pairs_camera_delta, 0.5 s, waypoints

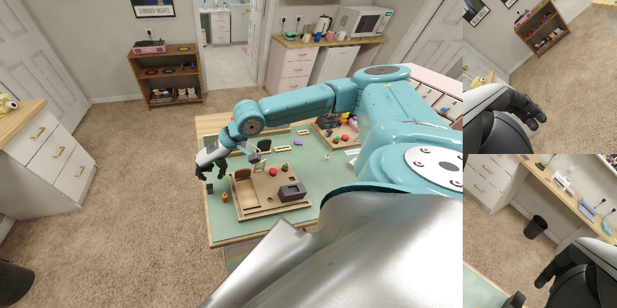R -60 71 523, 0 69 72, -99 10 -9, 19, tips 15 23 124, 15 71 125, 6 44 74. L -459 243 234, 0 67 74, 37 68 -63, 60, tips 15 -9 125, 24 -84 125, 7 -84 125. Base. Head -42 47. Camera 532, 0 -68 -73

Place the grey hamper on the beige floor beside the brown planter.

R: position x=-13 y=+19 z=+19 rotation rx=+0.6 ry=-0.1 rz=+0.3 grip=-1 thumb thumb_x=+0 thumb_y=+0 thumb_z=+0 index index_x=+0 index_y=+0 index_z=+0 middle middle_x=+0 middle_y=+0 middle_z=+0 | L: position x=+0 y=+0 z=+0 grip=-1 thumb thumb_x=+0 thumb_y=-1 thumb_z=+0 index index_x=+0 index_y=+1 index_z=+0 middle middle_x=+0 middle_y=+1 middle_z=+0 | base forward=+0 left=+0 turn_left=+0.0
